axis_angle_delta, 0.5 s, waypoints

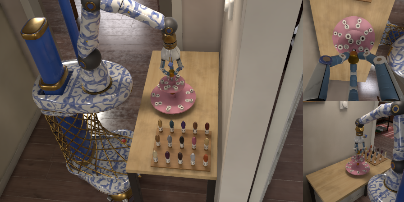R 449 5 1033, 0 0 -100, -92 39 0, 24, tips 0 -20 146, 17 10 147, -17 10 146. Base. Camera 617 -1146 2070, -16 67 -73, 99 15 -9

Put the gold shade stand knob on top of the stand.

position: 0.0 -0.1 -1.5; rotation: -0.05 -0.55 -0.84 0.1; gripper: 0.9; thumb: 0.0 1.7 -0.8; index: -2.0 -1.3 -1.2; middle: 1.8 -1.2 -1.1
base: 0.0 0.0 0.0
